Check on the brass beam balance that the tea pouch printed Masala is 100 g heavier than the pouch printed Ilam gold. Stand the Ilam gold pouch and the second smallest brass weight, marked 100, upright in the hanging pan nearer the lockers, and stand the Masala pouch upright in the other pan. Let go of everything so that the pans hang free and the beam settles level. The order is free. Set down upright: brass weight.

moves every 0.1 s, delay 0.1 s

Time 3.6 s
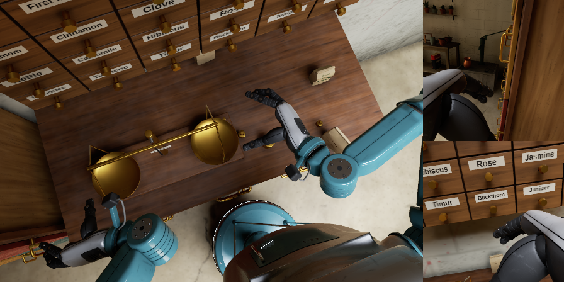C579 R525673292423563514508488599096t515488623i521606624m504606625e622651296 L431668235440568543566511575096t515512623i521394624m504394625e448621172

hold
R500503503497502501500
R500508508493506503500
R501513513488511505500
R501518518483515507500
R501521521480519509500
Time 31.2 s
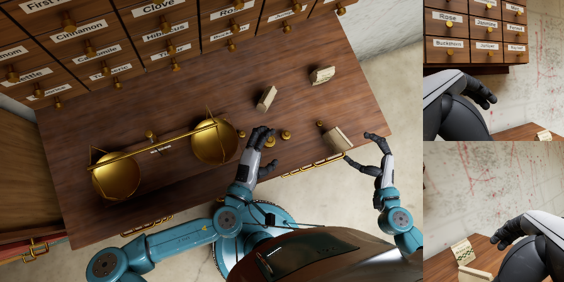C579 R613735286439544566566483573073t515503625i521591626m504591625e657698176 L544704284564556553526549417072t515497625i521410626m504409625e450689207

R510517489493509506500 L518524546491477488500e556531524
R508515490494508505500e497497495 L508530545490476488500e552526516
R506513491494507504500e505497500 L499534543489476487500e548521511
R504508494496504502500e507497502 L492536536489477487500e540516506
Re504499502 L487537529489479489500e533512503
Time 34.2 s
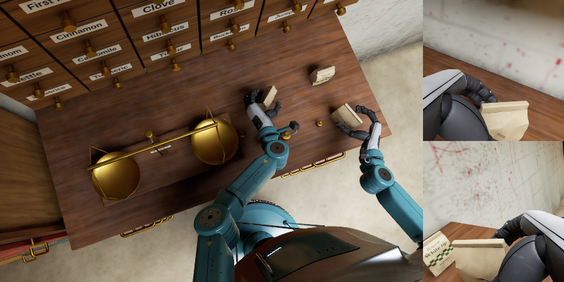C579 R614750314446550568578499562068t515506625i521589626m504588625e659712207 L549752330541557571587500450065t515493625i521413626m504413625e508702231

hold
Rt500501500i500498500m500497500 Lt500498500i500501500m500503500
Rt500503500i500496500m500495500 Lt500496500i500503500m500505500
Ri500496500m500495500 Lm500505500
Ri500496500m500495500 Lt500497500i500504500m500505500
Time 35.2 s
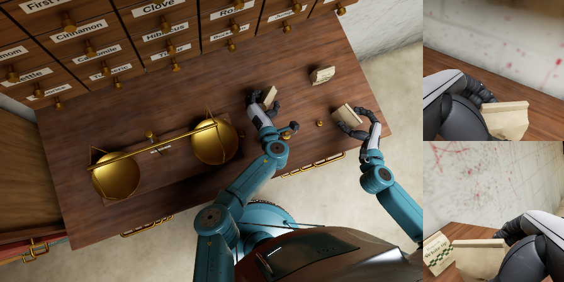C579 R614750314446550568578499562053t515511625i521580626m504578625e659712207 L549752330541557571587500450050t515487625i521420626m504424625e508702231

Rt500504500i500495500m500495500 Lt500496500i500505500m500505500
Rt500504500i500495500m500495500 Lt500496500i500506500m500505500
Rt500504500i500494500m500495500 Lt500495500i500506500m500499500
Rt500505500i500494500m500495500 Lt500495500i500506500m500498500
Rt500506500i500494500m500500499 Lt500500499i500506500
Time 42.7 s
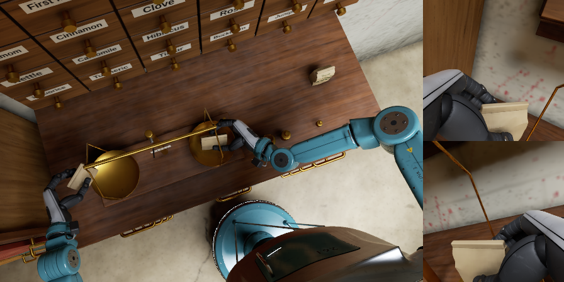C579 R507741294414549485482499598031t516520624i521566625m504567625e610679288 L418716262540558571587499451028t516476624i521433625m504433625e449688149

L515518508499516500500
L514509507500515500500
L514502506501514500500
L514500506500513500500
L513498505500512500500
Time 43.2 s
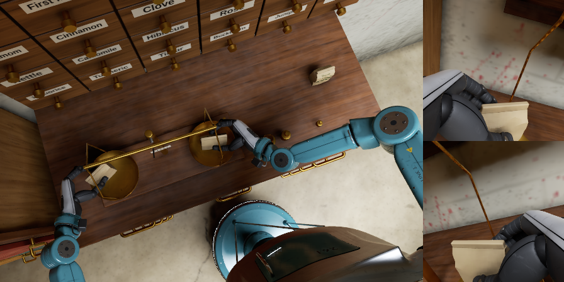C579 R507741294414549485482499598031t516520624i521566625m504567625e610679288 L426723266558558558571499429028t516476624i521433625m504433625e447689155

L512498505501511500500
L511501505501510500500
L510506505501509500500
L508511503500507499500
L504516501500504499500
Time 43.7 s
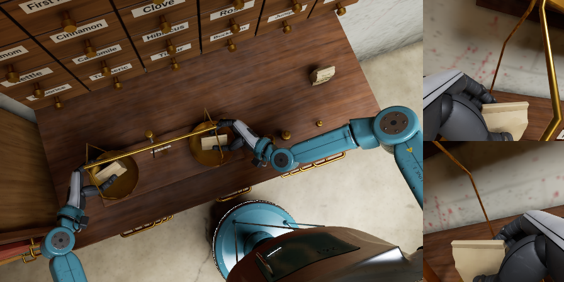C579 R507741294414549485482499598031t516520624i521566625m504567625e610679288 L433724268568557546556500417028t516476624i521433625m504433625e448693162

L501516500
L500513500
L500507500
hold
hold
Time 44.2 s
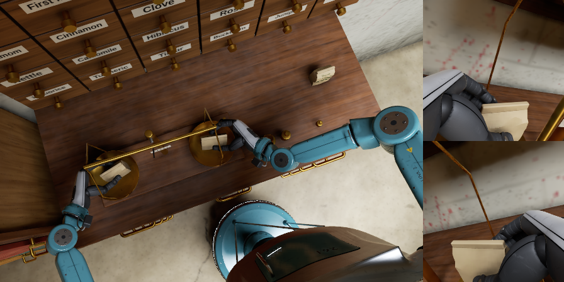C579 R507741294414549485482499598031t516520624i521566625m504567625e610679288 L433730268569556545554500416028t516476624i521433625m504433625e450697165

Rt501516497i499490498m500494498 L500501500t501486497i500510497m500504499
Rt500505499i500497499m500498499 Lt500496499i500503499m500501499
Rt500499500i500501500m500501500 Lt500501500i500499500m500499500
Rt500499500i500501500m500501500 Lt500501500i500498500m500498500
Rt500499500i500501500m500502500 Lt500501500i500498500m500498500
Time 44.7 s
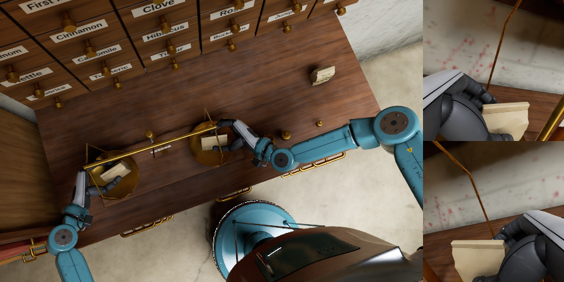C579 R507741294414549485482499598035t516518625i521568625m504568625e610679288 L433730268569557545555500416032t516479624i521432625m504431625e450697165

Rt500498500i500502500m500502500 Lt500501500i500498500m500498500
Rt500495500i500508500m500508500 Lt500505500i500492500m500493500
Rt499490499i500515499m500514499 Lt500511500i500486500m500487500
Rt499487500i500517500m500516500 Lt500514500i500486500m500487501
Rt499492500i500511500 Lt500508500i500492500m500491500
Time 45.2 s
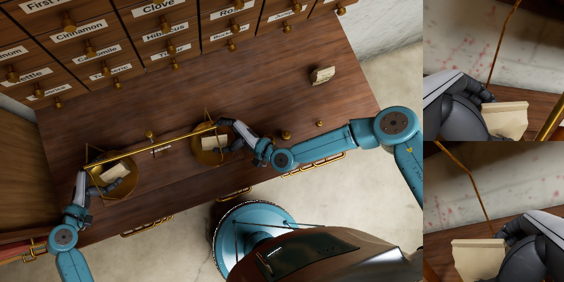C579 R507741294414550485482499598053t515511624i521580625m504579625e610679288 L433730268569557545555500416051t516487624i521420626m504421625e450697165

Rt500497500 Lt500502500
hold
R501499501 L499498500
R508496502 L496490498
R516492503500500499500 L492481496500499500500
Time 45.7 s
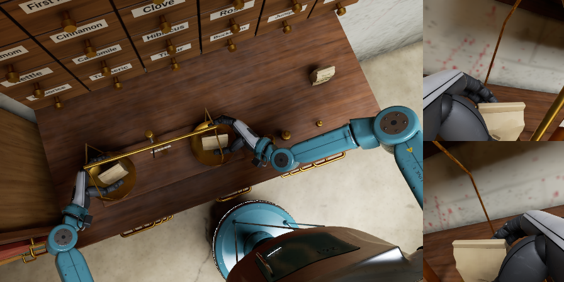C579 R507740295414549485482499598066t515506624i521587626m504587625e611679288 L433730268569557545555500416061t516491624i521415626m504415625e450697165

R520491505501499498500 L491476496498496501500
R521491506501499498500e517484507 L491475497497492501500
R522493506500498497500 L492477499496489501500
R524494507500497495500 L494480500495487501500
R529497510501495492500 L493482500495485502500
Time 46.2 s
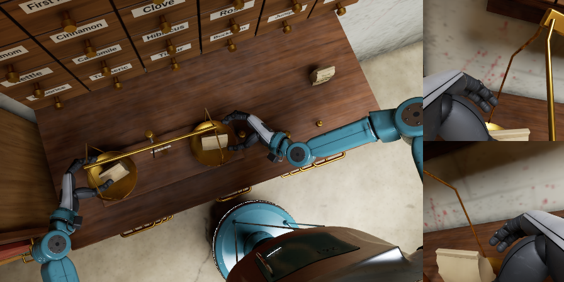C579 R518736297417553484480499598066t515506624i521587626m504587625e619672291 L428718267562560551565497424061t516491624i521415626m504415625e445688159

R532500513502494490500 L491484496496484502500e487463485
R528504513503493489500 L485487485497484501500e494471480
R521508510503493489500 L483493473499485500500
R515511508503494490500 L489503460501488499500
R510512507503495491500 L500511451503492500500
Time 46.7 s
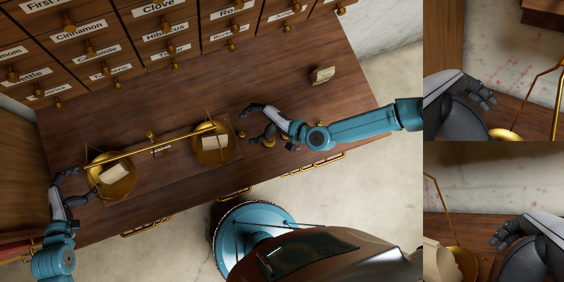C579 R533739303430568478469499595066t515506624i521587626m504587625e628661293 L421712259545564562583495445061t516491624i521415626m504415625e441674148

R505513505502495491500 L517517452504494500500
R502513503502495492500 L532519459504494500500
R500512503502496494500 L541520467503494500500
R500510502502497495500 L546519474502495500500
R500506501 L546518480502495499500
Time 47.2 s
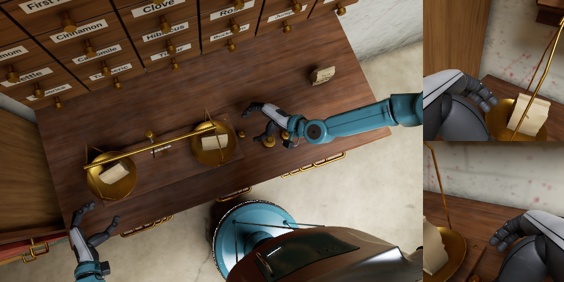C579 R535746305442578476461500592066t515506624i521587626m504587625e624658294 L435720238536561571590499456061t516491624i521415626m504415625e466688127

L542516484502496499500
L536513488502497500500
L530511491502498500500
L523509494501498499500
L517507495
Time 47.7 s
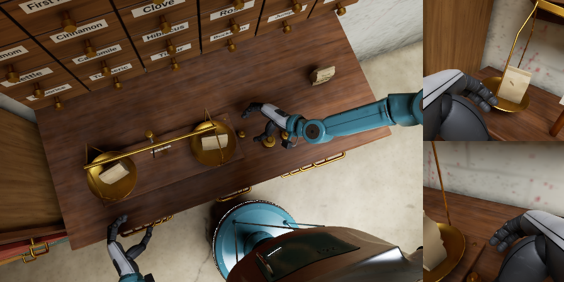C579 R535747305444579476461500592066t515506624i521587626m504587625e622658294 L454728231531558576592500462061t516491624i521415626m504415625e493696121

L509504498500500500500
L503501500
L500500500
hold
hold
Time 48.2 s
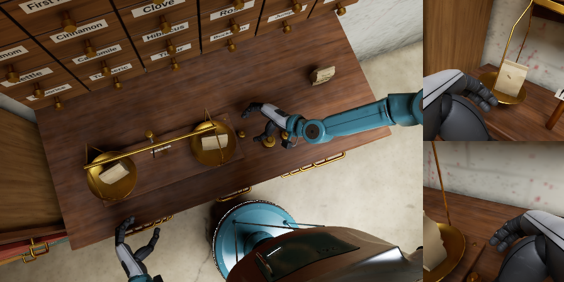C579 R535747305444579476461500592066t515506624i521587626m504587625e622658294 L458729230531558576593500462061t516491624i521415626m504415625e499697120

Rt500498500i499503500m500493498
Rt500492500i497510500m500474488
Rt500486500i495514500m501462469
Rt500485499i495512499m502465457
Rt500489498i497509498m502481466
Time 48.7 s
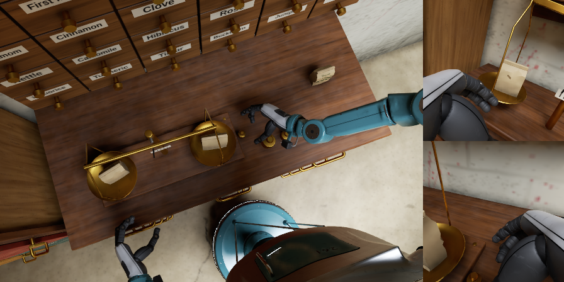C579 R535747305444579476461500592067t515495625i518599626m505555605e622658294 L457729230531558576593500462061t516491624i521415626m504415625e499697120

hold
Rm501498493
Rt500499500m500500495
Rm500500496
hold
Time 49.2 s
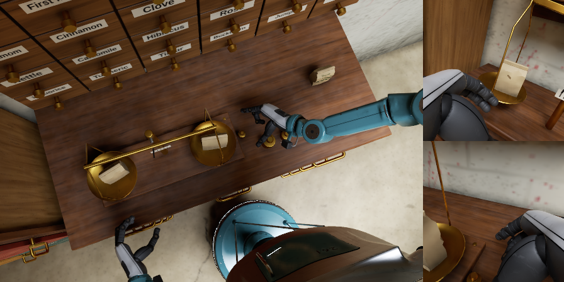C579 R535747305444579476461500592072t515487623i516606624m506543576e622658294 L457729230531558576593500462061t516491624i521415626m504415625e499697120

R499502499t500509502i499497501m500500499
R497509498t500512502i499492502
R494515497500501500500t500511501i500489501
R492519496t500511500i500489501
R492521496500501500500t500509500i500489500
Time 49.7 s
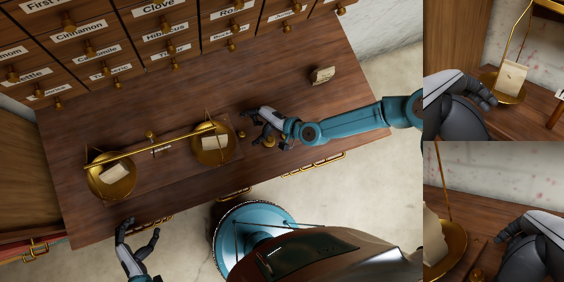C579 R534751304443579476461500592055t515499625i515596626m506543575e620661294 L457729230531558576593500462061t516491624i521415626m504415625e499697120

R492521497t500510500i500489500
R493520497t500511500i500489500
R495516497t500505500i500495500
R496510498t500505500i500496500m500500499
Rt500499500
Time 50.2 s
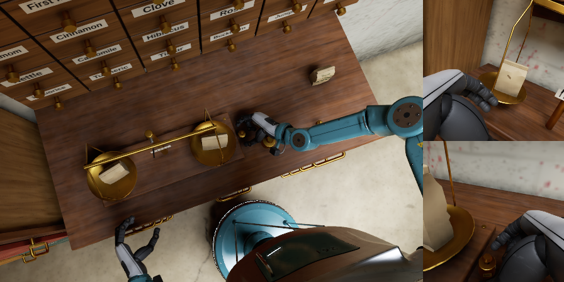C579 R530761303443579476462500592035t515512625i515582626m506543575e616671291 L457729230531558576593500462061t516491624i521415626m504415625e499697120

R499502500t500502500i500496500
Rt500503500
Rt500507499i500492499m500500499
Rt500502500i500497500m500500501
Rt500504500i500495500m500500501
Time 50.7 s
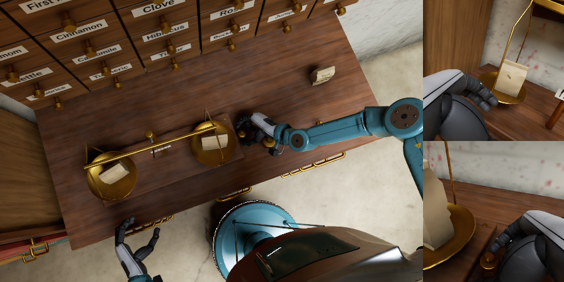C579 R530762303443579476462500592027t515517624i515575625m506543573e615672291 L457729230531558576593500462061t516491624i521415626m504415625e499697120

Rt500504500i500496500
Ri500495500
Rt500505500i500495500
Rt500504500i500495500
Rt500504500i500495500
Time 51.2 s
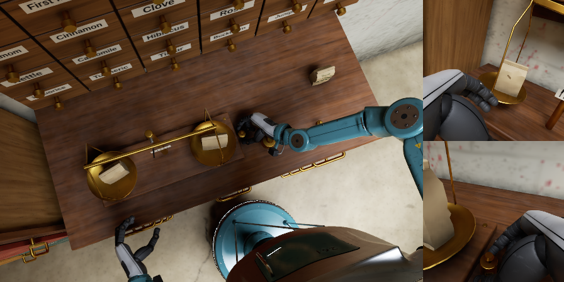C579 R530762303443579476462500592019t516522625i515569626m506543574e615672291 L457729230531558576593500462061t516491624i521415626m504415625e499697120

Rt500505500i500495500
Rt500505500i500495500
Rt499505500i500494500
Rt500505500i499500500
Rt500504499i501495499m500500499
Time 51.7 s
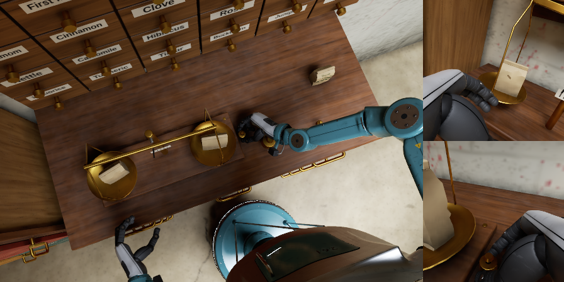C579 R530762303443579476462500592011t515527625i515564626m506543574e615672291 L457729230531558576593500462061t516491624i521415626m504415625e499697120

Rt500508498i501491497m500500497
Rt501510497i502488496
R500498500m500500497
R500492500t501512497i502488497m500500497
R500484500i502489497m500500497
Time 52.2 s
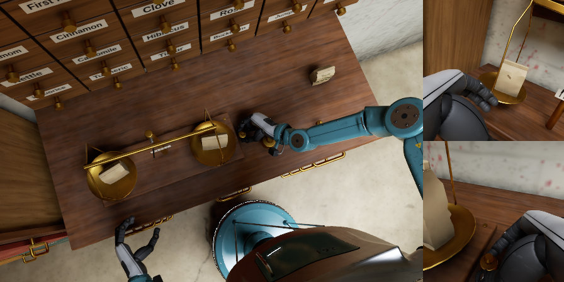C579 R530761303443579476462500592010t515528624i516562625m506544571e615672291 L457729230531558576593500462061t516491624i521415626m504415625e499697120

R500477500m500500497
R500474501
R500476501i501489497m500500497e497474505
R500482500e493476504
R500490500e494486502
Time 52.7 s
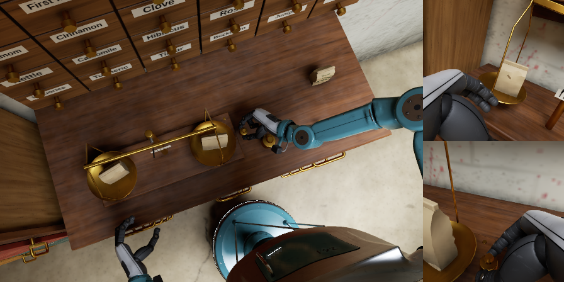C579 R530750303443579477462500592010t515528625i516562626m507544567e615661294 L457729230531558576593500462061t516491624i521415626m504415625e499697120

Rm500500497
hold
hold
R503498497499498502500m500501498
R506495493498495504500
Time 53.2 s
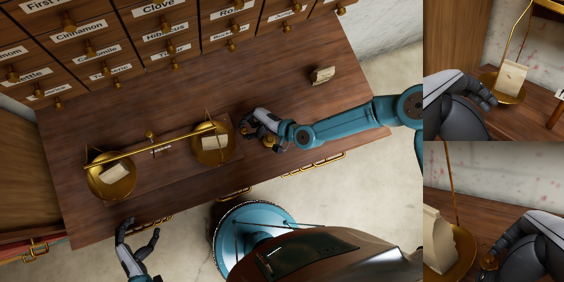C579 R530748303443579476462500592010t515528625i515563626m507544564e614658294 L457729230531558576593500462061t516491624i521415626m504415625e499697120

R510493487498491506500
R512492480497488506500
R512493471497485505500
R510495463498483503500
R507501458500483500500
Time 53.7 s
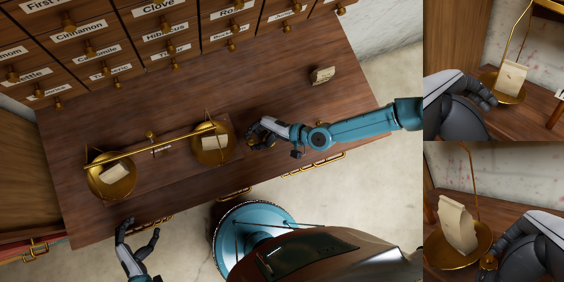C579 R535744291443572461443500582010t515528625i515563626m507545562e628662293 L457729230531558576593500462061t516491624i521415626m504415625e499697120

R503507457502484498500
R497515462503486497500
R494521470504489496500
R493524480504493496500
R494524489503496497500
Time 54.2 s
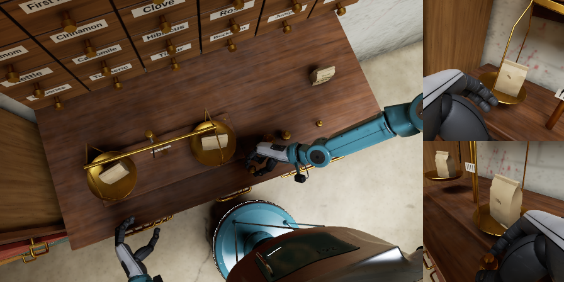C579 R536752272458577452425500566010t515528625i515563626m507545562e624665293 L457729230531558576593500462061t516491624i521415626m504415625e499697120

R496522496
R498518499501500499500
R499513500
R500508500
R500504500
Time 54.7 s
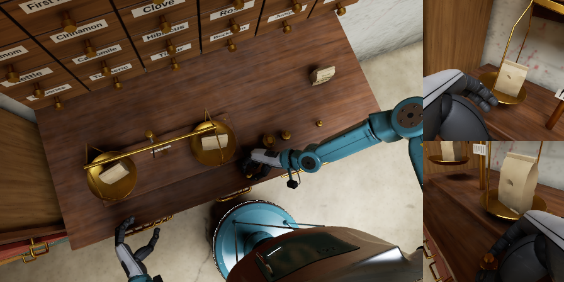C579 R534761270461579453423500564010t515528625i515563626m507545562e618672291 L457729230531558576593500462061t516491624i521415626m504415625e499697120

hold
hold
Lt500501500i500499500m500501500
Lt499505501i498493501m500511498
Lt499512500i496487500m501533480
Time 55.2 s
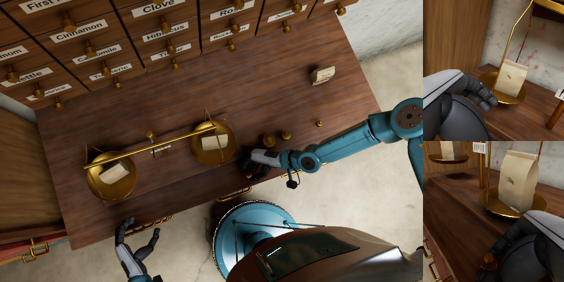C579 R534762270460579453423500564010t516528625i515562626m507545562e619673291 L457729230531558576593500462061t515492624i521415626m504415625e499697120

Lt500517499i495485499m502539461
Lt501516498i496486497m502528455
hold
Lm501501488
Lt500501500m500500495
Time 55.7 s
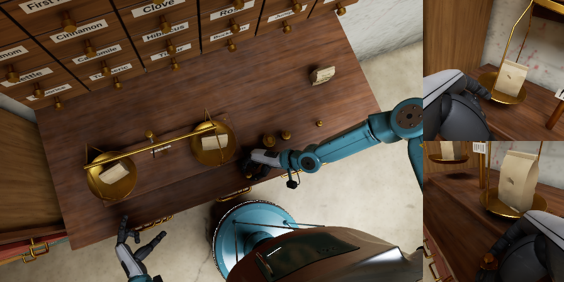C579 R534762270460579453423500564010t516528625i515562626m507545562e618673291 L457729230531558576593500462071t516512623i516395624m506456577e499697120

hold
hold
R500501500t501508498i501492498 Lt500496501i500510502
Rt500502500i500498500 Lt500491501i500516502
Rt500499500i500501500 Lt500487501i500517501
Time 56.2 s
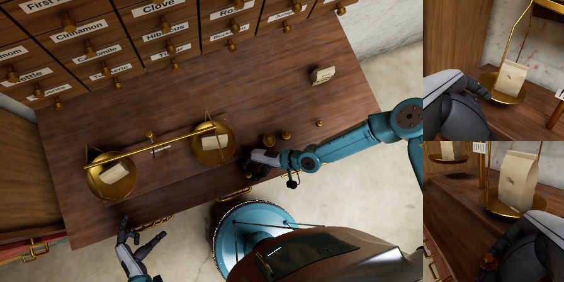C579 R534762270460579453423500564010t516528625i515563626m507545562e618673291 L457729230531558576593500462068t516511623i516400625m506456574e499697120

Rt500499500i500501500 Lt500487501i500513500
Rt500498500i500502500 Li500505500
Rt500498500i500502500 Li500506500
Rt500494500i500507500m500500502 Lt499498498
Rt500490499i500512499m500499505 Lt499493499
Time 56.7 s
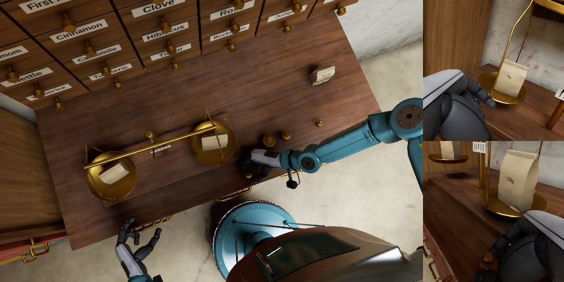C579 R534762270460579453423500564015t516525625i515566626m507545562e619673291 L457729230531558576593500462044t516496625i516416625m506456574e499697120

Rt500492500m500499506 Lt500501500i500502500
Ri500506500m500500506 Lt500495500i500509500m500500499
Rm500500506 Lt500499500i499501500m501500500
Rm500500506
Rt500501500 Lt500497500m500500501
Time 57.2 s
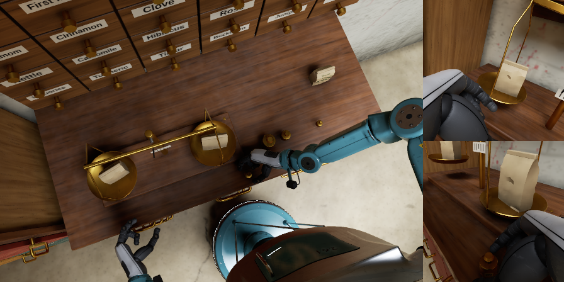C579 R534762270460579453423500564029t516517625i515577626m507544571e618673291 L457729230531558576593500462036t515491625i515423625m506456574e499697120

Lt500498500i500501500
Lt501491499i501510499m500500498
Lt500498500i500499500m500501500
Lm500501500
Lm500500501
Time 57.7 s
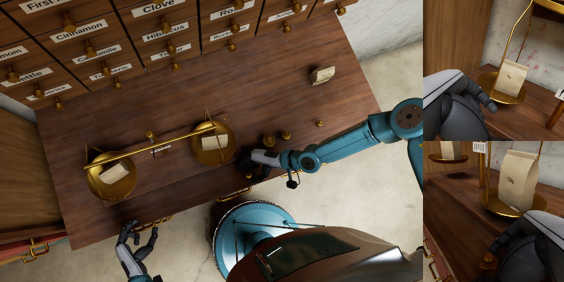C579 R534762270460579453423500564028t516517625i515577626m507544574e618673291 L457729230531558576593500462030t515486624i515424625m506457574e499697120

hold
hold
L502501501
L510503505501502500500
L519506510501504500500
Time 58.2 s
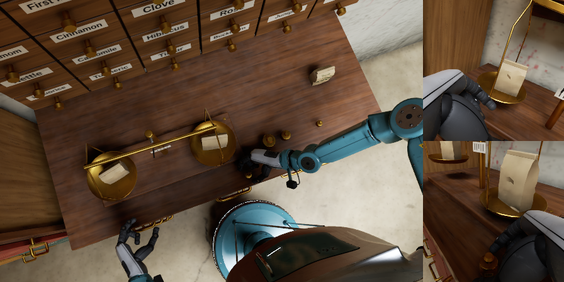C579 R534762270460579453423500564028t516517625i515577626m507544574e618673291 L458729230531558576593500462034t515487625i515419625m506456574e499697120

L530510515501506500500
L539512519501508500500
L545512522501508500500
L548511523500508500500
L549510522500507500500e516512514
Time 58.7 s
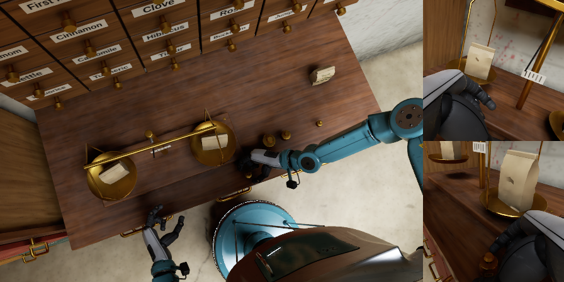C579 R534762270460579453423500564028t516517625i515577626m507544574e618673291 L478735240540556572587501451034t515487625i515419625m506456574e505702125

R501498500 L549508522500507500500e512510513
R502491501 L549507522500507499500e512510514
R504482503499500500500 L550507521499507499500e518511517
R508474505498500501500 L550507521499506500500e522510518
R513469508497500502500 L548506522500506500500e519509518
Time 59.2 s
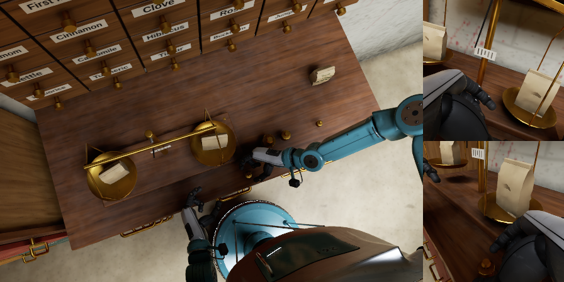C579 R535757270460578453424500564028t516517625i515577626m507544574e620669292 L505739251549557567581500441034t515487625i515419625m506456574e515709133

R520465513496501504500 L544506520500506500500e517508518
R527463517495502505500 L539506517499505500500e517506517
R533465520495502505500 L533506515499504500500e512505515
R537469521495502505500 L526509512499503500500e504505512
R540475522495503504500 L516513509e497506509
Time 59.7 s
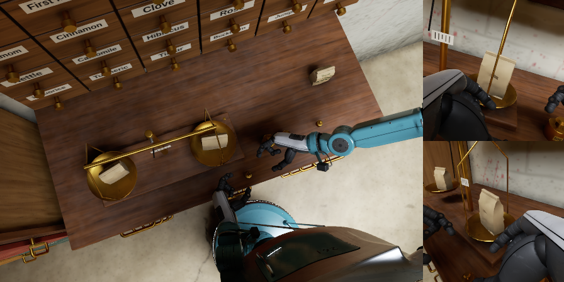C579 R548738279453572448425499567028t516517625i515577626m507544574e642661290 L526742261554557562575500434034t515487625i515419625m506456574e525712142

R542478524495504504500 L509514506500501500500e494505507
R543480524496504504500 L504508504
R543483524496504503500 L501503501
R538486521497503503500e524497478
R531489518498503503500e516495485
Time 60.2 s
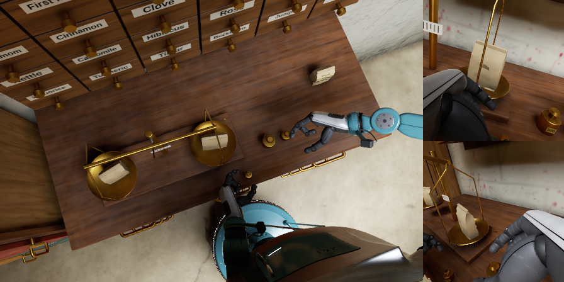C579 R571727291445565447430500572028t516517625i515577626m507544574e670666272 L530747263555558561574500433034t515487625i515419625m506456574e524714145

R524492515498503502500
R519495511498502501500
R510498506
hold
R500500500
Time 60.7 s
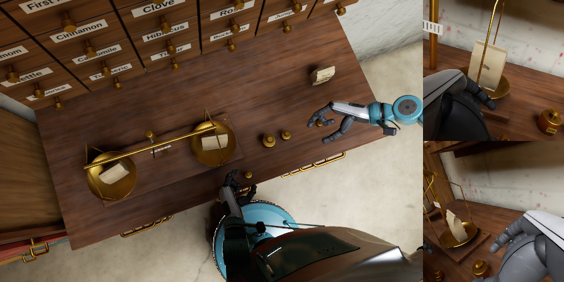C579 R580724297442562447433500574028t516517625i515577626m507544574e676664266 L529747263554558561575500433034t515487625i515419625m506456574e524715145

hold
L500501501t500497500i500503500
L502508503t501494499i501505500e496502503
L504515505t500497500i500502500e495504506
L505520506t500495500i500504500e497505509
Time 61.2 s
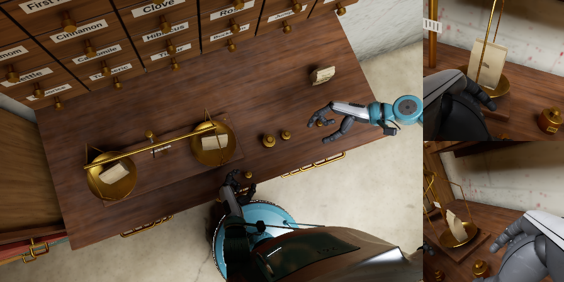C579 R580724297442562447433500574028t516517625i515577626m507544574e676664266 L530749264554558561575500433029t515484624i515423625m506456574e523715146

L506521507t500501500i500499500e498505510
L506520507t500501500e498505510
L505519506e498504509
L504515505e499503508
L503510503e499502505
